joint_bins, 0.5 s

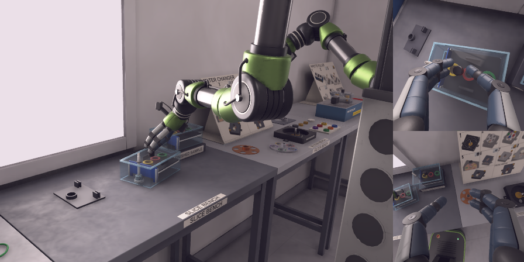R joints 7 -9 132 50 -92 74, 501 -160 331, 67 12 -74, 17 -99 0, 43, tips 0 -31 146, 12 29 147, -12 29 147. L joints -7 -2 90 -2 -50 119, 549 251 97, 29 56 -78, 61 -74 -30, 27, tips 0 23 145, 12 -17 145, -12 -24 147. Torso joints 757. Camera -434 728 478, 80 -53 -28, -54 -84 4

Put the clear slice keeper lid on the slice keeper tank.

128 128 128 128 128 128 87 128 128 128 128 128 128 128 128 128 106 98 190 113 95 152 121 128 139 128 128 113 129 128 116 128 128
